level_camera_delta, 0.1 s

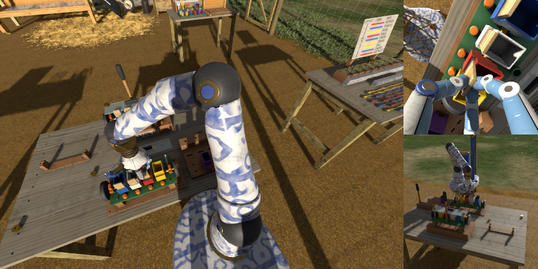R -244 602 301, 1 100 -1, -35 1 94, 1, tips 0 -11 145, 5 5 144, -5 5 144. Base. Camera 784, 0 77 64, 100 0 0

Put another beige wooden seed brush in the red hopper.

R500505500500500500531t500527481i471480472m529481472 B500500500
